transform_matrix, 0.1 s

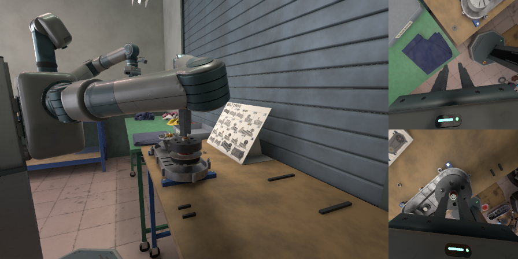R 433 -348 1010, 0 0 -100, -93 -36 0, 28. L 519 229 1142, 0 0 -100, -80 -60 0, 31. Base. Camera -72 -932 1188, 67 71 -21, 72 -69 -1
right matrix: 0.356 -0.934 0.001 0.433 -0.934 -0.356 -0.002 -0.348 0.003 0.000 -1.000 1.010; gripper: 0.028
left matrix: 0.598 -0.802 -0.001 0.519 -0.802 -0.598 -0.001 0.229 0.000 0.001 -1.000 1.142; gripper: 0.031
base: 0.000 0.000 0.000

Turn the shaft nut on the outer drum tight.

right matrix: 0.813 -0.583 0.001 0.432 -0.583 -0.813 -0.003 -0.349 0.002 0.001 -1.000 1.009
